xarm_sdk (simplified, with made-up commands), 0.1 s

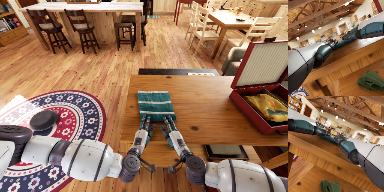R 541 -143 736, 47 22 -85, 87 4 49, 35, tips 73 128 92, 37 177 119, 6 189 126. L 548 -15 736, 47 -23 -85, -87 5 -49, 35, tips 73 -128 92, 37 -177 120, 6 -190 126. Base. Head 0 45. Camera 195 0 1449, 71 0 -71, 0 -100 0
right.set_servo_cartesian([541.0, -142.6, 735.6, 150.2, -10.1, 98.5])
right.set_gripper_position(253)
right.move_thumb(72.7, 127.7, 92.1)
right.move_index(37.4, 177.4, 119.2)
right.move_middle(6.2, 189.4, 125.9)
left.set_servo_cartesian([548.1, -15.2, 736.1, -149.9, -9.9, -99.3])
left.set_gripper_position(253)
left.move_thumb(73.3, -127.6, 92.1)
left.move_index(37.4, -177.0, 119.7)
left.move_middle(6.2, -189.9, 125.8)
base.move(0.0, 0.0, 0.0)
head.move(-0.1, 45.0)

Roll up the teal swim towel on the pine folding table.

right.set_servo_cartesian([545.8, -142.5, 728.0, 150.2, -10.1, 98.5])
right.set_gripper_position(252)
right.move_thumb(73.3, 127.7, 91.7)
right.move_index(37.3, 176.8, 119.7)
right.move_middle(6.0, 189.8, 125.8)
left.set_servo_cartesian([552.8, -15.3, 727.6, -150.0, -9.9, -99.2])
left.set_gripper_position(252)
left.move_thumb(72.9, -128.0, 92.3)
left.move_index(37.5, -177.1, 119.6)
left.move_middle(6.4, -189.1, 126.4)
base.move(0.0, -0.1, 0.0)
